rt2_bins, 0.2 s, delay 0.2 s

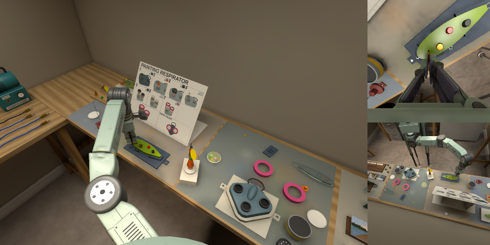R 668 503 900, 3 1 -100, -75 -66 -3, 2. Base. Camera 194 53 1568, 68 27 -68, 38 -93 1

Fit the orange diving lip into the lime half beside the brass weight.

0 128 128 127 128 128 128 255 128 128 128
